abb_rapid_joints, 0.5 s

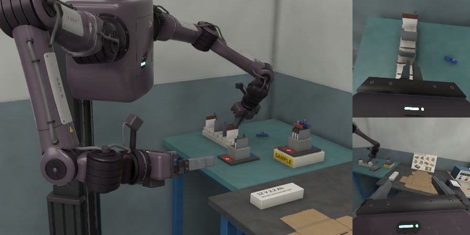R joints 5 113 -80 110 68 49 -106, 342 -375 351, 61 78 -14, 79 -58 21, 110. L joints 65 62 -100 49 -77 -18 34, 335 666 106, -39 42 -82, 74 67 -1, 7. Torso joints 924. Base. Camera 532 -1297 732, -22 93 -29, 97 23 1
T_ROB_R: MoveAbsJ [5.3,113.3,-79.9,110.3,67.7,48.9,-105.6], vmax, fine, tool0;
T_ROB_R: g_MoveTo 110.0;
T_ROB_L: MoveAbsJ [64.9,62.3,-100.4,49.1,-76.6,-17.7,34.4], vmax, fine, tool0;
T_ROB_L: g_MoveTo 7.0;
Set_torso [923.9];
Set_base [0.0,0.0,0.0];

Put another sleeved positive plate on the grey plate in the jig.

T_ROB_R: MoveAbsJ [5.3,113.3,-80.0,110.4,67.8,48.9,-105.6], vmax, fine, tool0;
T_ROB_L: MoveAbsJ [70.5,70.7,-99.0,62.8,-81.4,-23.4,33.7], vmax, fine, tool0;
T_ROB_L: g_MoveTo 0.0;
